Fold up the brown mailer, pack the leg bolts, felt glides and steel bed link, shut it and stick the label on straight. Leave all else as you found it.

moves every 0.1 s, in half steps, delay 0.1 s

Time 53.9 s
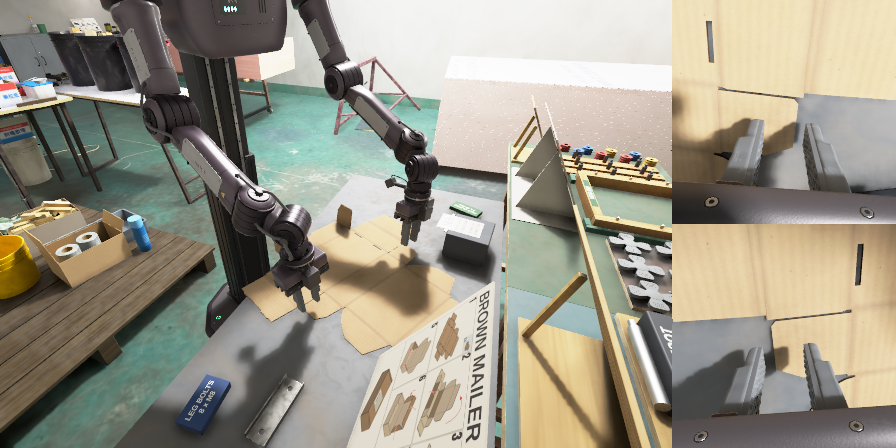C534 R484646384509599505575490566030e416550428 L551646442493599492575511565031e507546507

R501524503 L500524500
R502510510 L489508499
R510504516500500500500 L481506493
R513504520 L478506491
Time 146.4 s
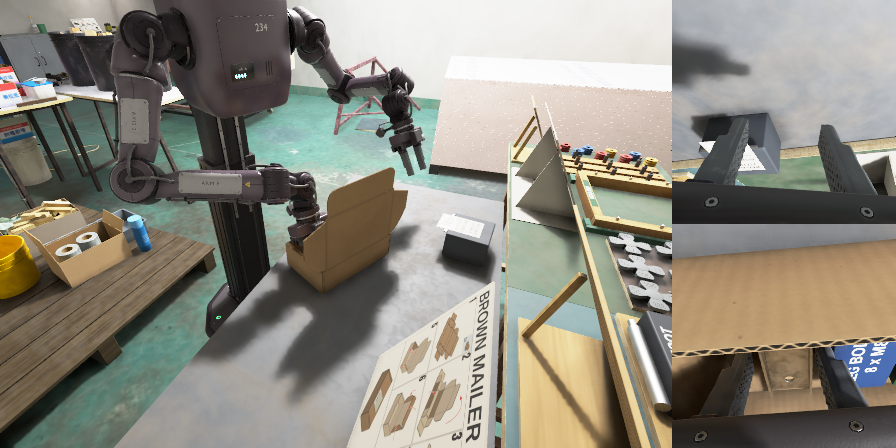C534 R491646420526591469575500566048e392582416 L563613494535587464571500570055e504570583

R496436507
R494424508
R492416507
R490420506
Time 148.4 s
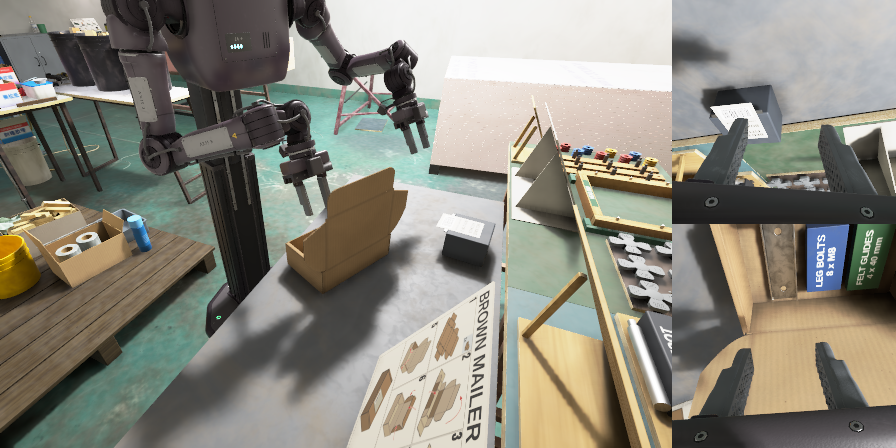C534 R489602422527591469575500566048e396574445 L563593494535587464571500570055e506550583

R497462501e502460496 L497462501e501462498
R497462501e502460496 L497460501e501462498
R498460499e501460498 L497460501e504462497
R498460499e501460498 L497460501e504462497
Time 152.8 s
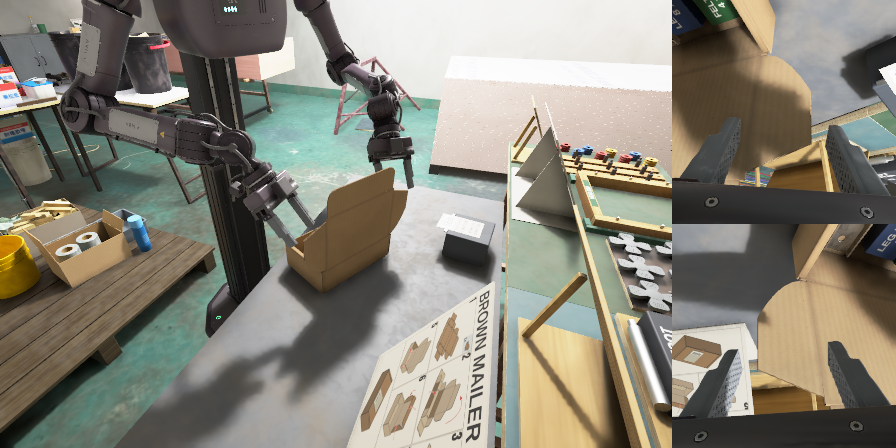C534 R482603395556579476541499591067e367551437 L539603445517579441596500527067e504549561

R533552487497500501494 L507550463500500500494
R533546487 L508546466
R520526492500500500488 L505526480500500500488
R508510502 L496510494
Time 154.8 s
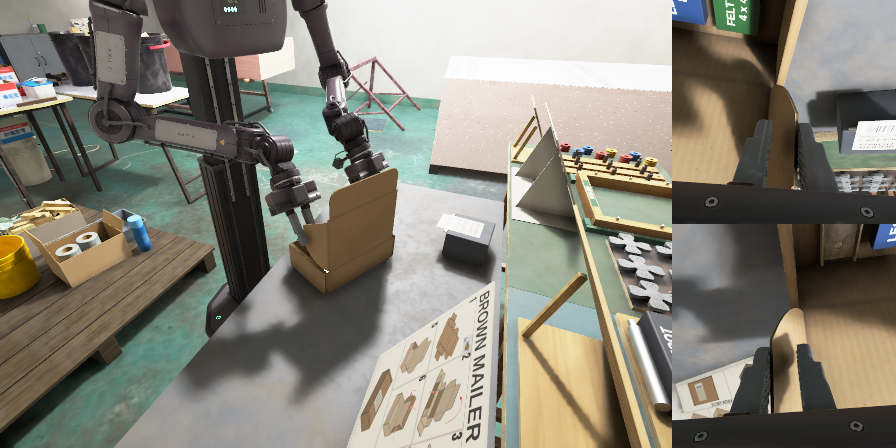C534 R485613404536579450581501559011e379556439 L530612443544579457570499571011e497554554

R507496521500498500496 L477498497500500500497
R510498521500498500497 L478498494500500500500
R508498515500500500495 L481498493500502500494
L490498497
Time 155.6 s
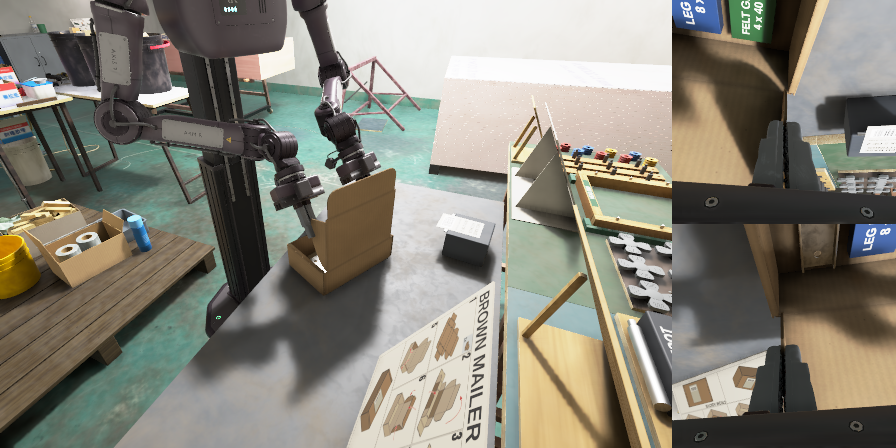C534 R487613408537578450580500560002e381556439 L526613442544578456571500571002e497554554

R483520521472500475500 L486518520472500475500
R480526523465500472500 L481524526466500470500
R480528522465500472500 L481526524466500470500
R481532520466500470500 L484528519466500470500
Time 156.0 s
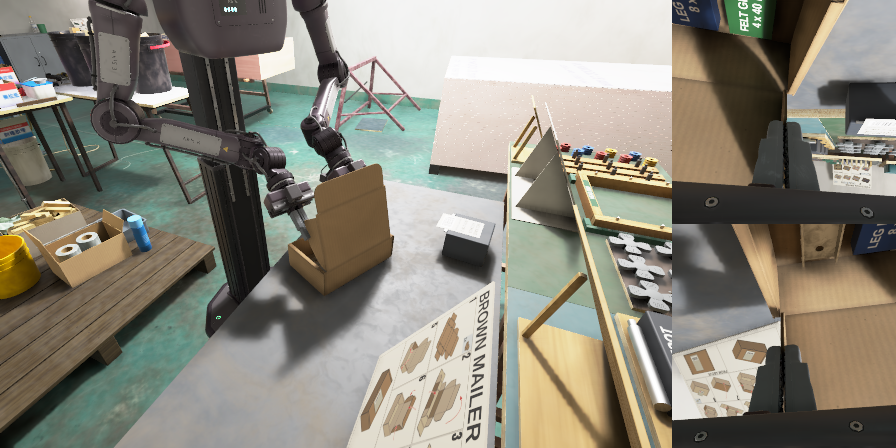C534 R483618412551555434580498560002e378556442 L522618446558555439571503570002e495553558

R483534516466500470500 L486530515467500468500
R485534513467500473500 L489532513468498471500
R488534512470502474500 L490530511470498474500
R491524509481502484500 L492518507482500482500
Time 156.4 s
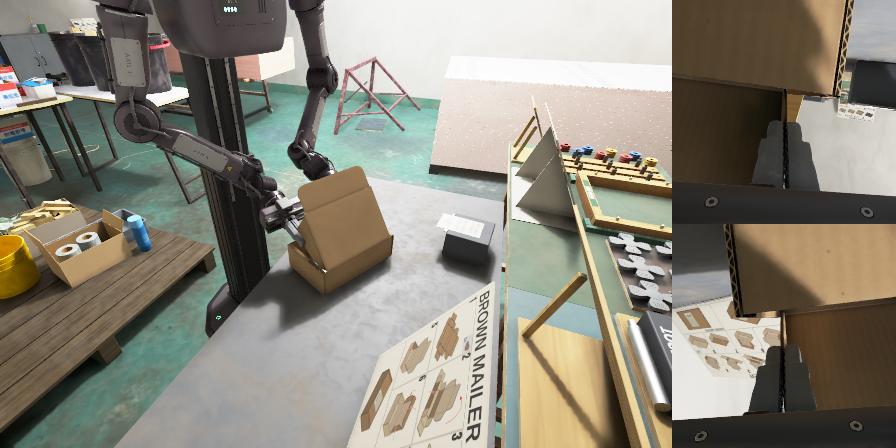C534 R481625415560523424579496561002e387559453 L520625449567523429572505569002e485557550

R495510506494500495500
R496504505
hold
R497498501500500500500
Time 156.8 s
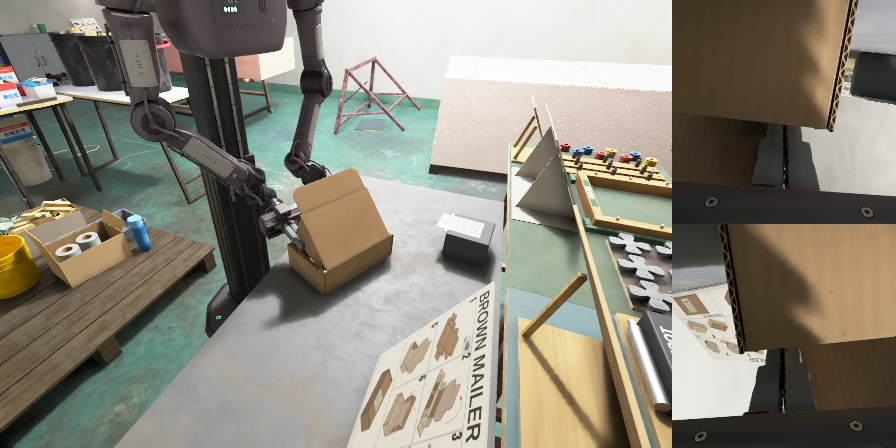C534 R481625415561519423579496561002e390559455 L520625449567519428572505569002e483558548

hold
hold
R497500501
R497498501500500500500
hold
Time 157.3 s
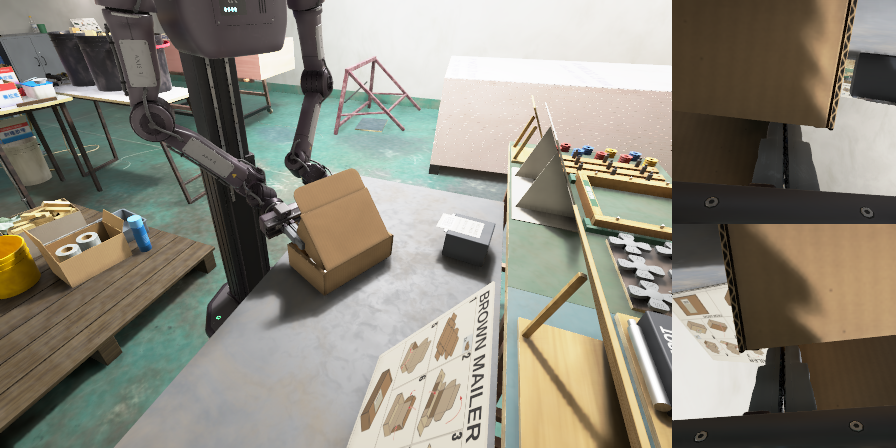C534 R481625415561520423579496561002e389559454 L520626449567520429572505569002e483558549

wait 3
R497500501501500498510
R496504505501500498507
R493504505
R493504505500500500500
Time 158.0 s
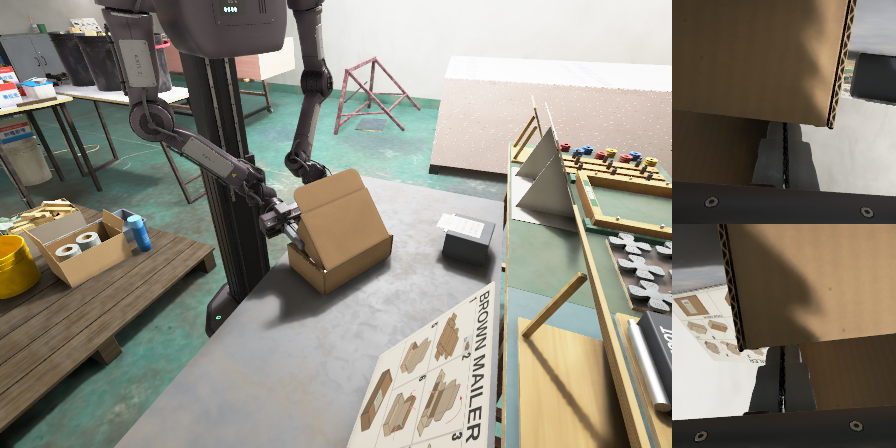C534 R480626415561520423579496561006e389559455 L519626450567519428572505569002e483558549

hold
hold
R500498500500500500510
R499498502
R490496515
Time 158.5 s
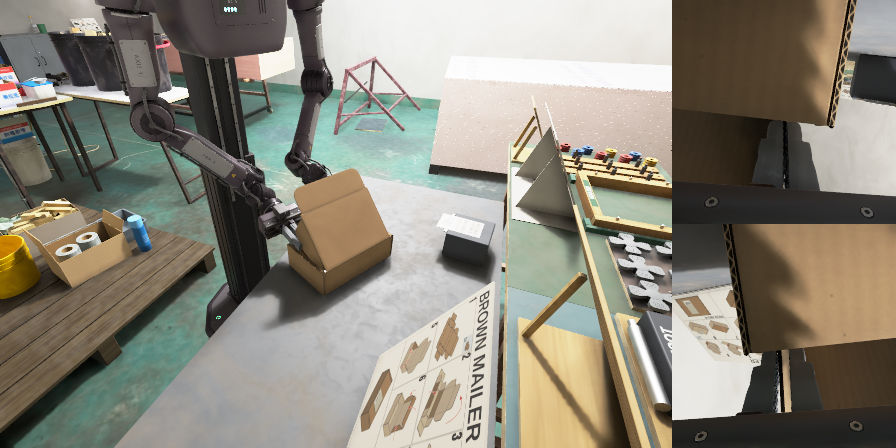C534 R480626416561520423579496561008e389559455 L520626449567520429572505569002e483558549

R468488542e464496533
R457476561499496502527e437492538
R469458563499488506500e428486507
R491440560500476513515e426482466
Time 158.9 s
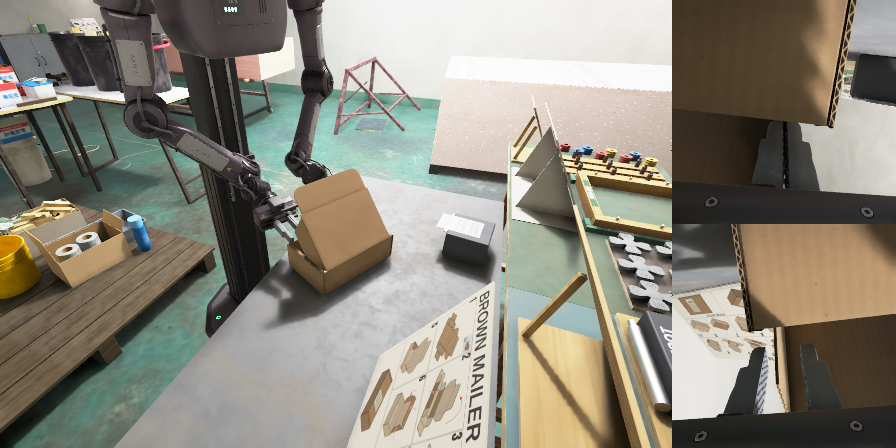C534 R473621427563521426576498565045e378557460 L519626450567520429572505569002e483558549

R508422562501464521500
R517412564500456527500
R524408565498454530500
R527408562497452534500
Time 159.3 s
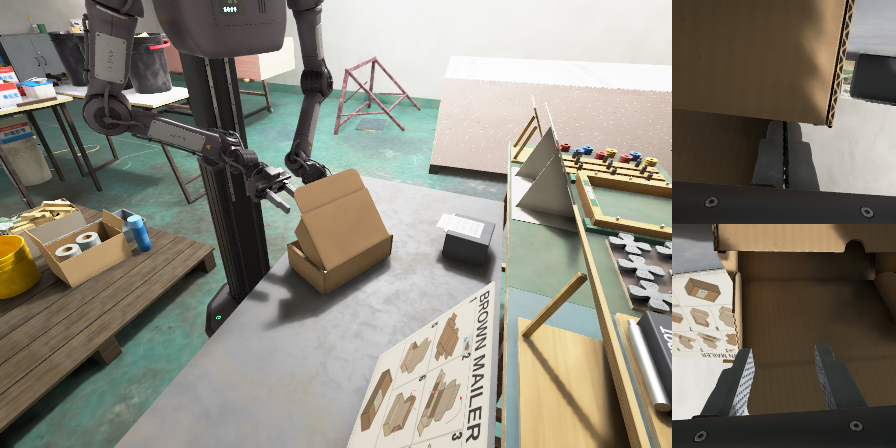C534 R476605440576534444556509582047e362551445 L519626449567520429572505569002e483558549

R533410561494448539500
R537418552489448546500e513490446
R540430535485450548500e542508460
R544448519481452553500e570524476
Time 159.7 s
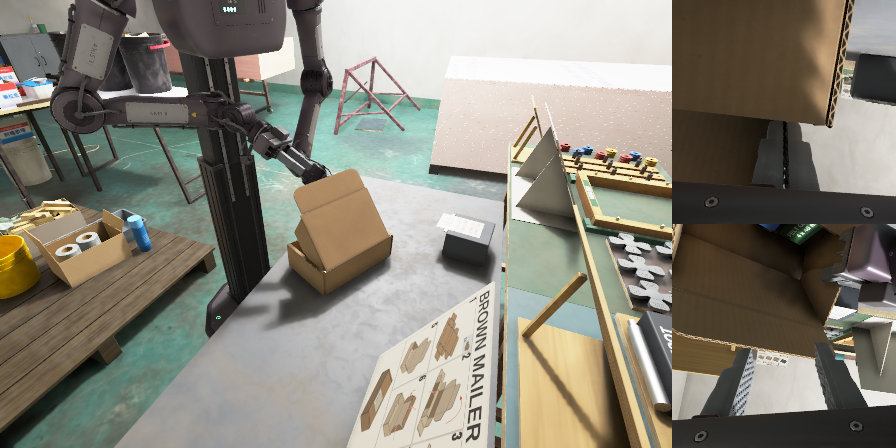C534 R483587451577557472516526595047e365549434 L519626449567520429572505569002e483558549

R549468500475456555500e604530480
R553490479471462555500e631520464
R556510458465468554500e639502453
R557526439461472552500
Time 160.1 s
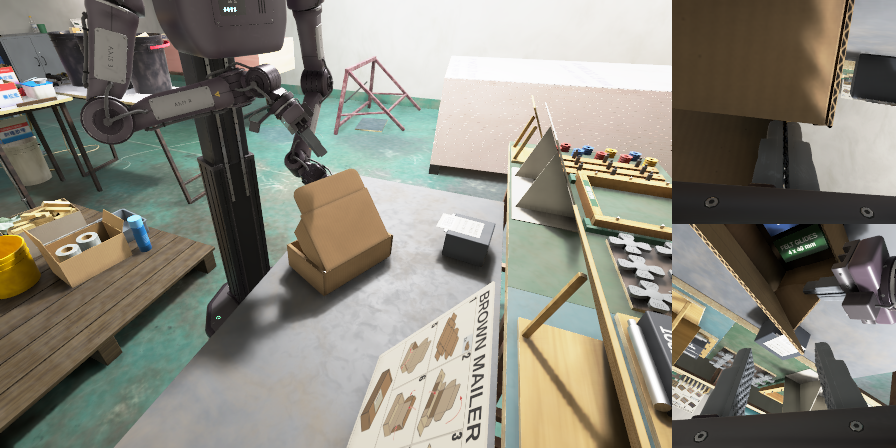C534 R494582449556580479471543586047e391553426 L519626449567520429572505569002e483558549

R554540426457478550500
R541538435465484539500
R519518467482492518500
hold
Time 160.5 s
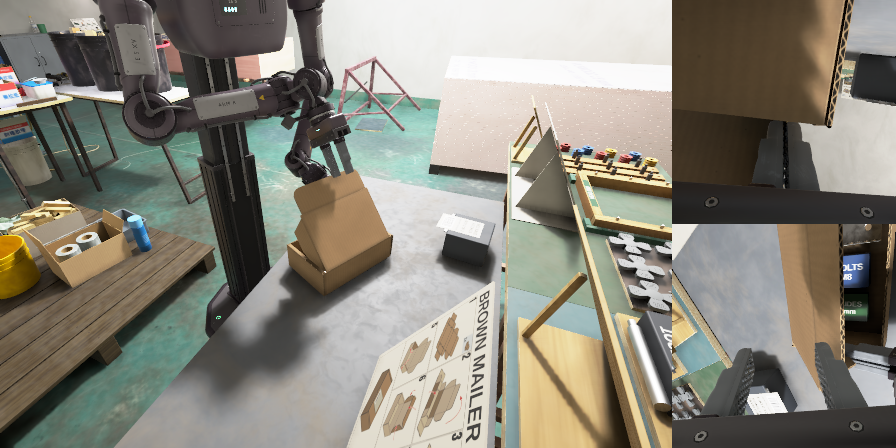C534 R505590435532587462444550566047e408549422 L519626449567520428572505569002e483558549

hold
hold
hold
hold
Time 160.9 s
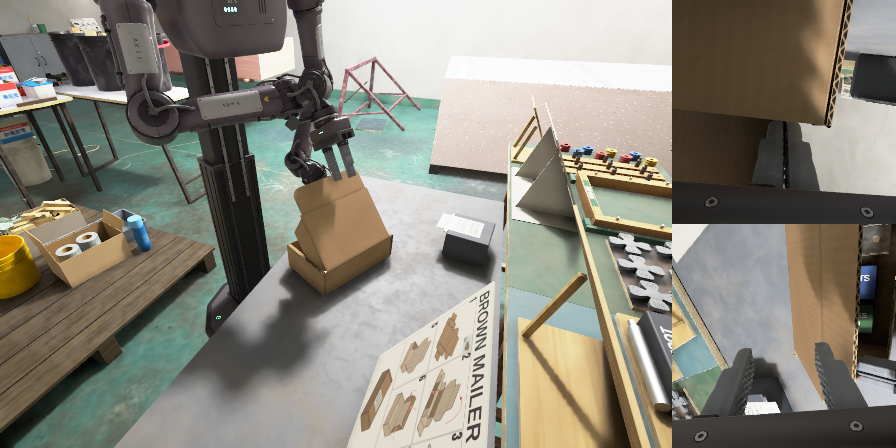C534 R505589435532586461444550566047e408549422 L519626449567520429572505569002e483558549

R501500503
R501500503
hold
hold
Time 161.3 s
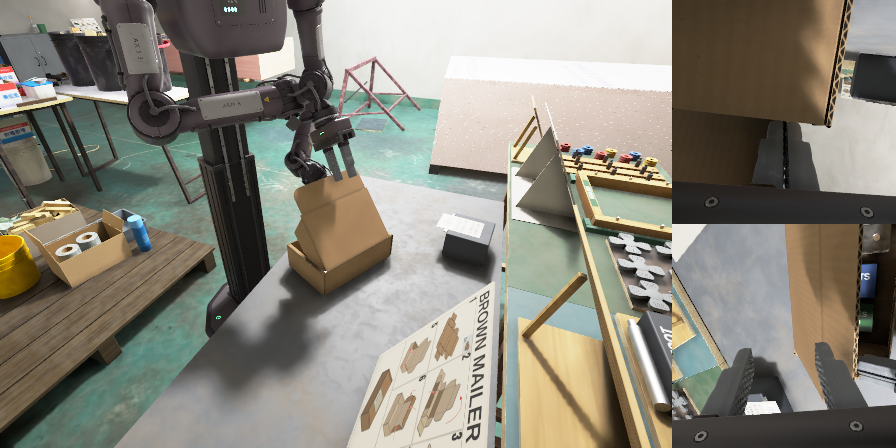C534 R505590435532586461444550566047e408549422 L519626449567520429572505569002e483558549

R490512511
R482524518502498501500
R480532517506498505500
R483536516509500509500
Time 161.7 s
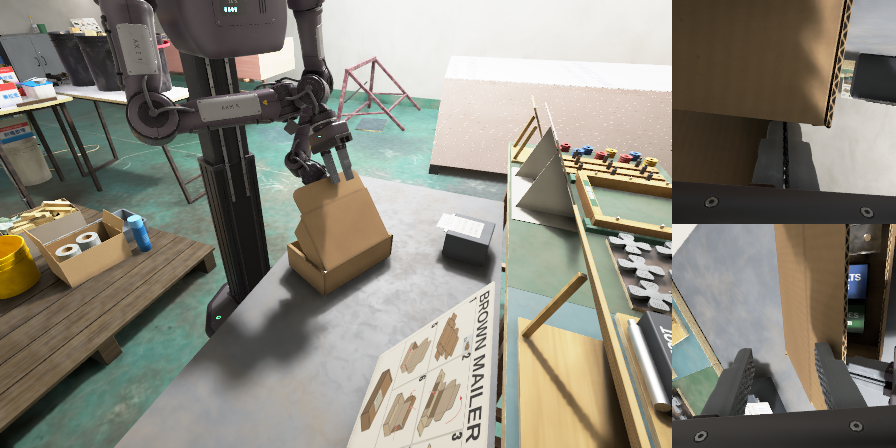C534 R503594438531588464443548567046e406551424 L519626450567519428572504569002e483558549

R488542512511500510500
R489546508513500511500
R493546505513500511500
R494546504511500510500
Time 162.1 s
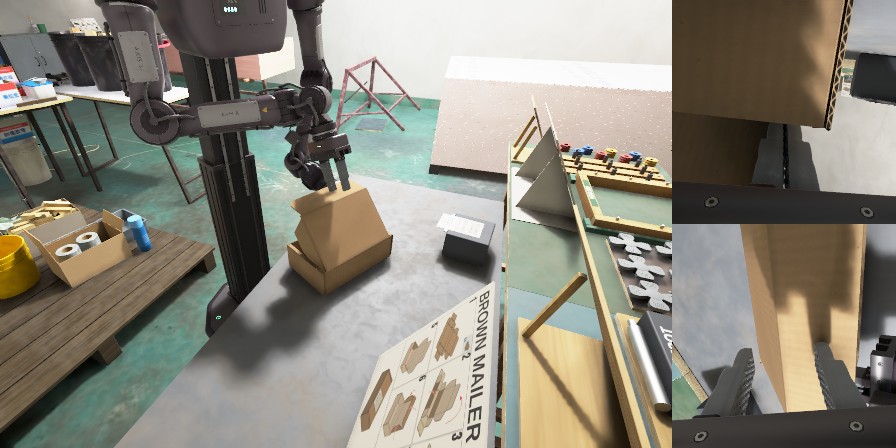C534 R502602439525593472440537571046e403556435 L519626450567519428572505569002e483558548

R495544502509500509500
R498542499509500509500
R505538489509500509500
R511532483507500508500
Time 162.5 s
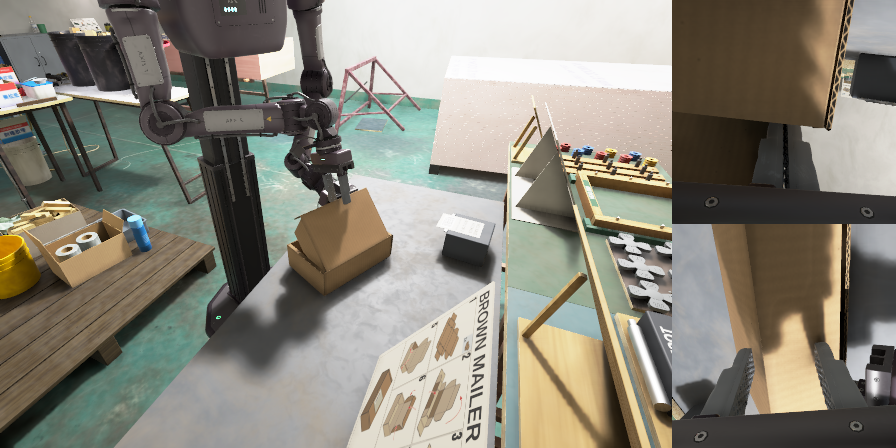C534 R502610439518596479437528573047e404558444 L519626450567520429572505569002e483558549

R507520486
R501512494
hold
R496506498500500500497
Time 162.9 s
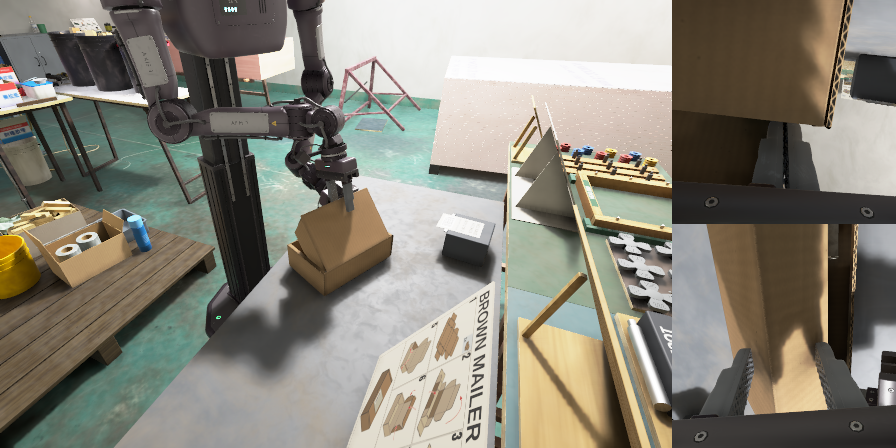C534 R504612437517597480437526573048e406558446 L520626449567520428572505569002e483558549

R496506498500500500496
R496504498500500500508 L497498501499498497510
L497498501499498497506
R496504500
L497496501500500500500
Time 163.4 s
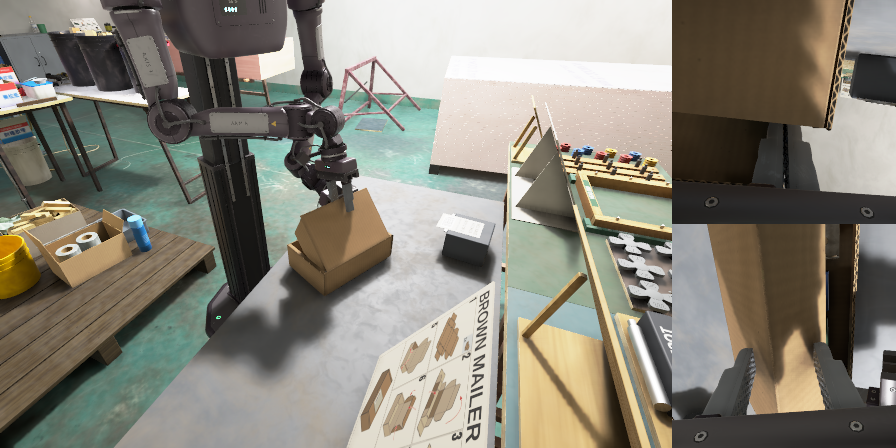C534 R504612437517597480437526573046e405558446 L520626449568519429572505569011e483558548

hold
L497500501500500500507
L496500500
hold
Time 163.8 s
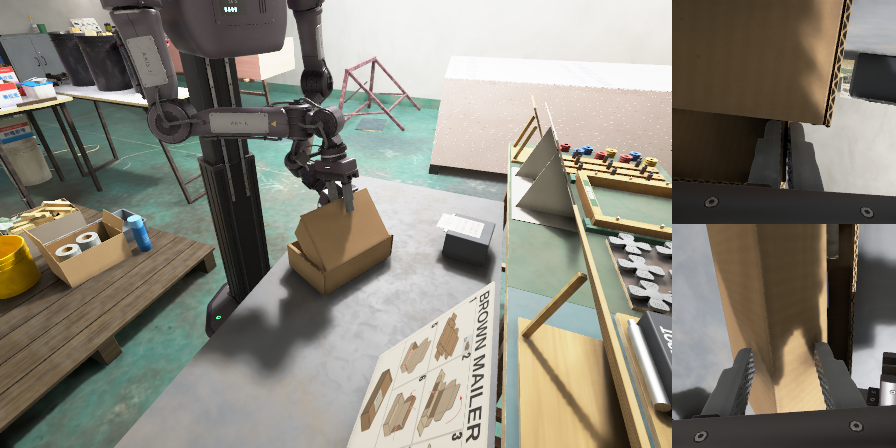C534 R504612437517597480437526573046e405558446 L520626450567519429572505569006e483558549

hold
L497498501
L497498501501500498505
hold
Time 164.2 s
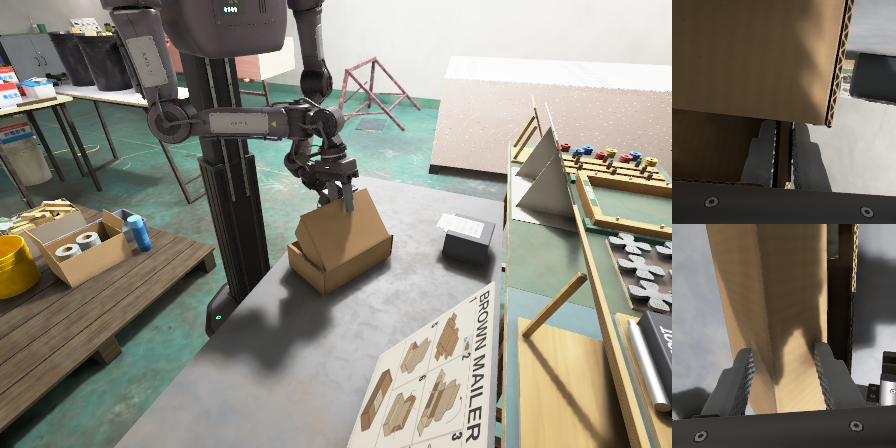C534 R504612437517597480437526573046e405558446 L519625450567519429572505569018e483558549

L493498505500500500500
L472492529
L454486553502500501500
L470484570510502507500
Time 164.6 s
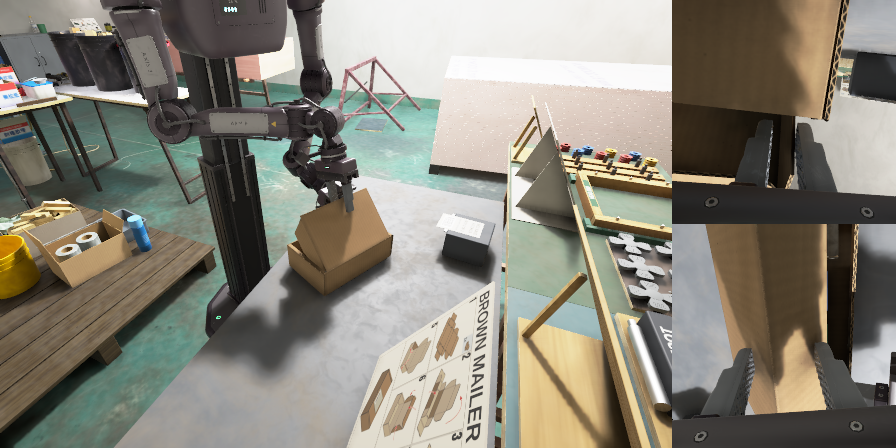C534 R504612437517597481437526573046e405558447 L515625454567520429572504569018e481557555

L500486578520506514500
L527488585531510519500
R498502499498500499500 L537488583534510521500e593428588
R496506503488500492500 L525490550522506513500
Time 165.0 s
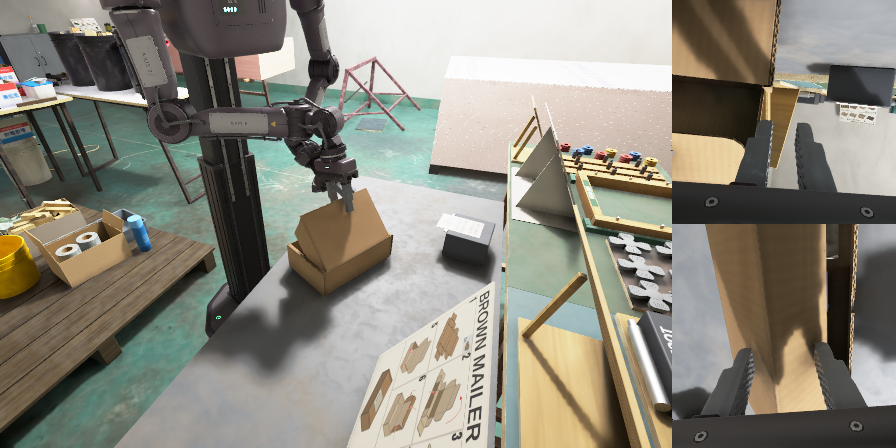C534 R504613437517597480437526573046e405558446 L517622472560540431575501566018e497545575

R495510506481500484500 L506496514
R492514507478500480500e484494465
R489518508478502480500 L496498498
R488524510478500482500
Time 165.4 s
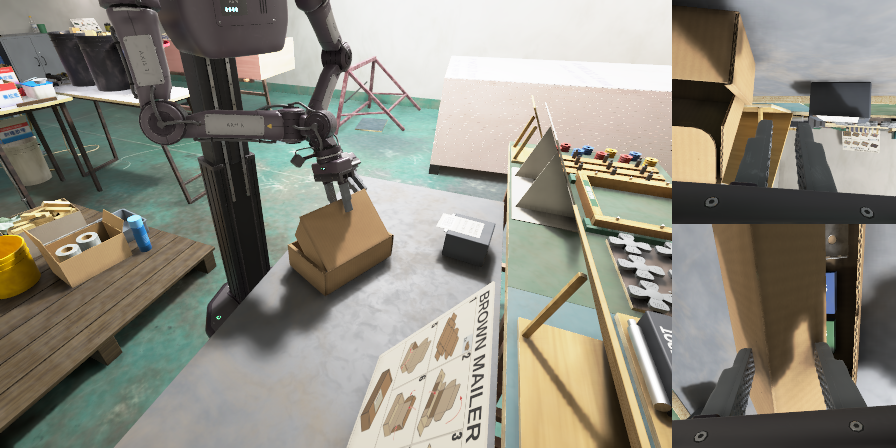C534 R503616439529589466442545568046e402557439 L519621476557547433576500565018e499542577

R488526510479500483500
R489526508479500483500
R490526506479500483500
R493524505485500486500
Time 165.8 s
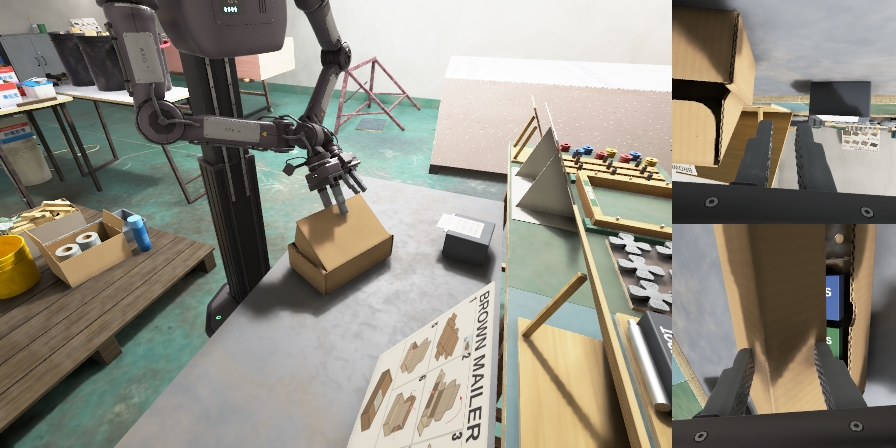C534 R501621441539580454448560561046e404555435 L519621476557547433576500565018e499542577

R493520505491500491506
R493514505508500506500
R492510507525500521510
R492506507528500525500
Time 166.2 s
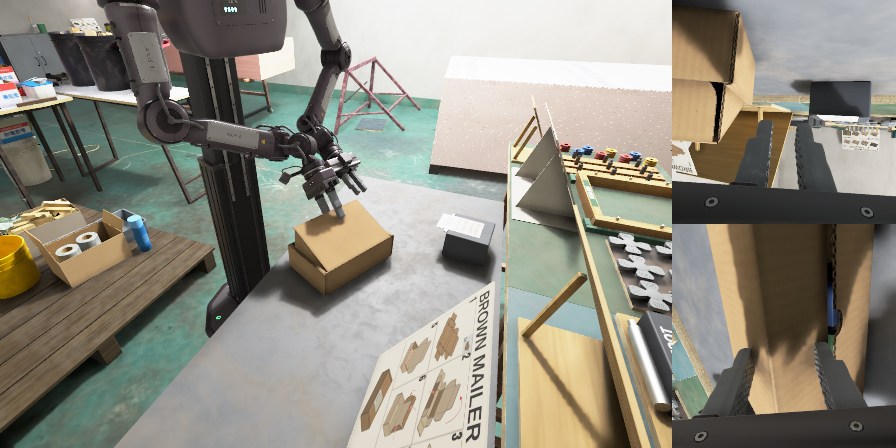C534 R500624442539579454449561561048e402556437 L519621476557547433576500565018e499542577

R493506505525500521504
R492508507522500518500
R489512508522498520500
R488512510522498520500
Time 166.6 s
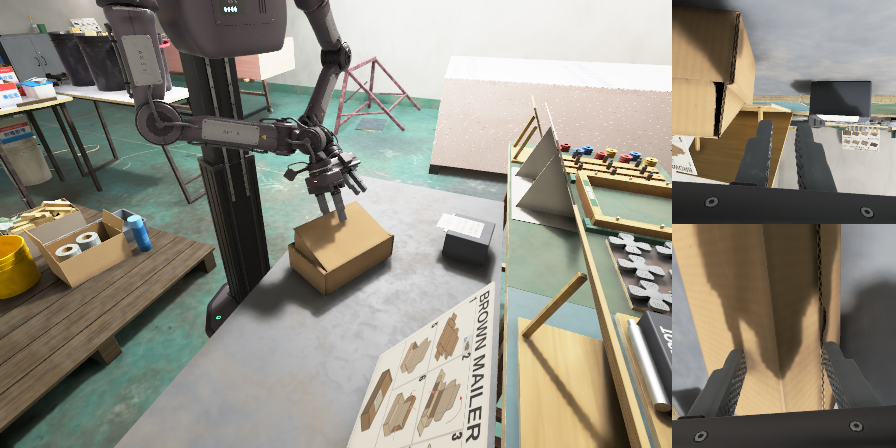C534 R498626443524593471440537571059e400558443 L519621476557547433576500565018e499542577

R489510508521500517500
R492514507518500513500
R493516505514500512503
R494516504513500511500
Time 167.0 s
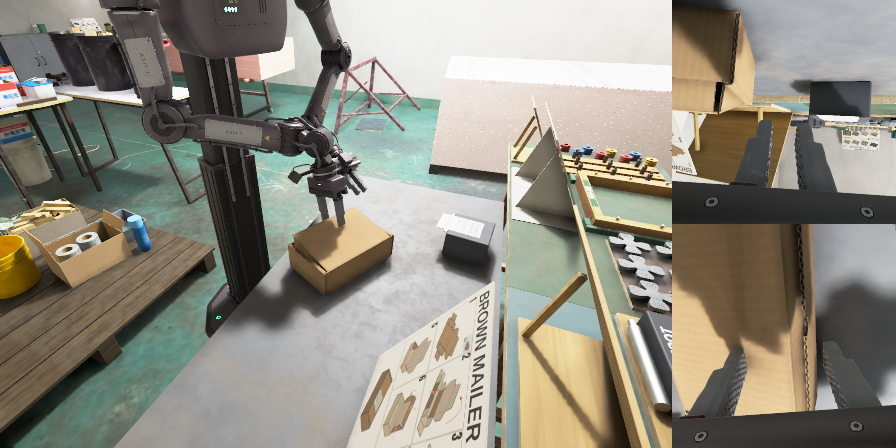C534 R497629445515597483437523574059e401559451 L519621476557547433576500565018e499542577

R495514502511500510500
R496514503506500505500
R497506501
R498462499
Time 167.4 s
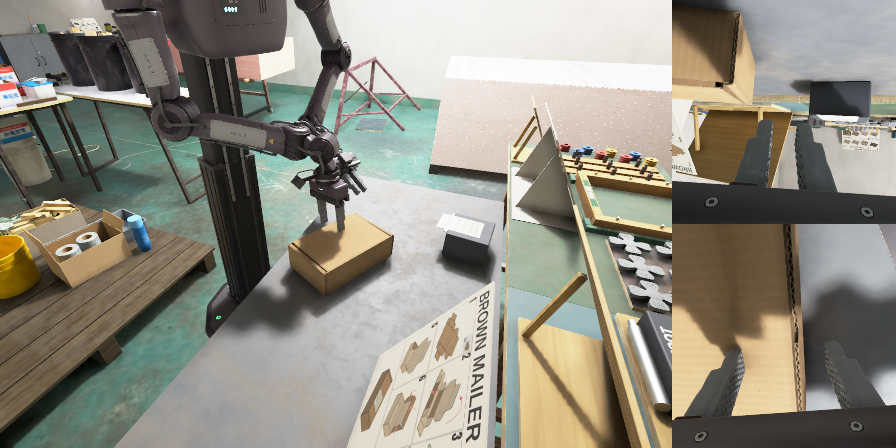C534 R497632445509599489435514575062e404559454 L519621476557547433576500565018e499542577

R499424497
R498442499
R497480501
hold
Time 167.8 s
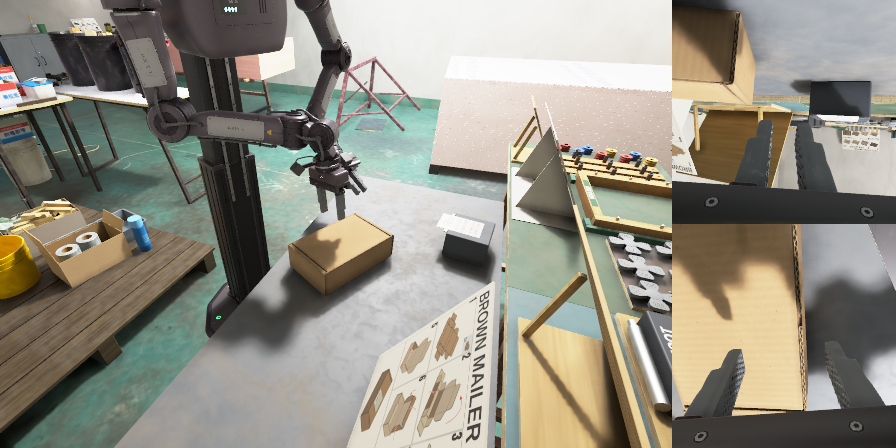C534 R497622445509599489436514575062e402559452 L519621476557547433576500565018e499542577

hold
hold
hold
R496498498
R497498496
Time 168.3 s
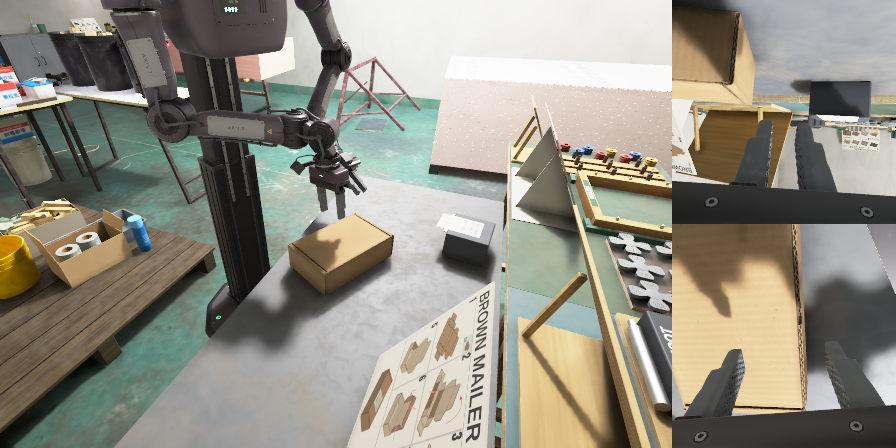C534 R497621445509599489436514575062e402559452 L519621476557547433576500565018e499542577

hold
hold
R497498501
hold
R474494489500516491500 L519500494488494512516
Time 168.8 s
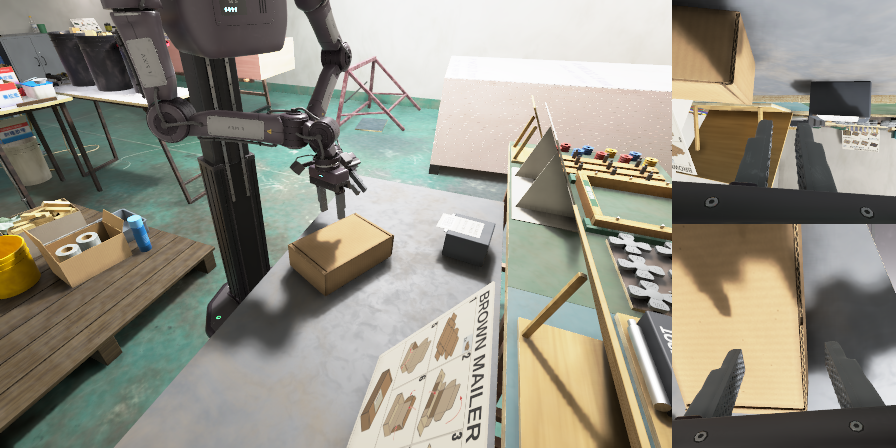C534 R497621445509599489436514575062e402559452 L519621476557547433576500565018e499542577

R431488468500542473500 L557504484465484534500
R399486451500560464500 L583504476451476550500
R393484445501564462500e366480550 L587504473447474554500
R394484444502564465500 L588504474447474554500
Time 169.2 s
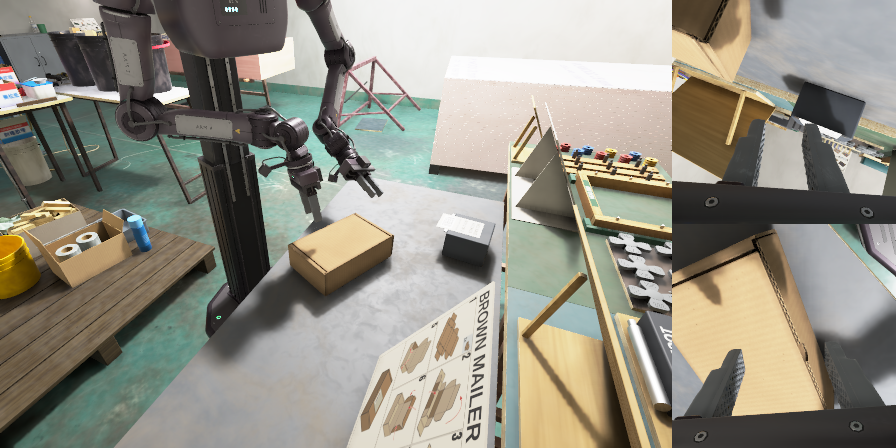C534 R479618436527595483474524593062e377557457 L535622471554542427558544568034e502542576

R394484439504564469500 L592506476447474554500
R394486435505562471500 L594506477446474556500
R394488435506560474500 L594504477446474556500
R393490432509560478500 L592506476447472554500e501526449
